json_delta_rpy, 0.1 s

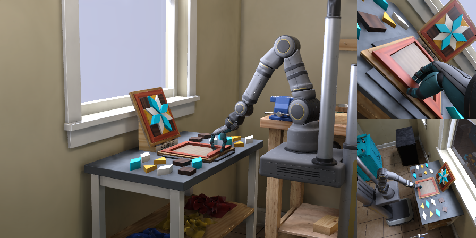R 430 2 32, 2 -1 -100, 100 0 2, 20, tips 13 23 105, 18 56 106, 4 56 106. Base. Camera -437 1891 527, 49 -86 -17, -87 -49 1

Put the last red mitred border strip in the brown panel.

{"arm": {"position": {"x": 1.1, "y": -1.2, "z": -1.5}, "rotation": {"roll": -0.1, "pitch": 2.3, "yaw": -0.4}, "grip": 0.06}}
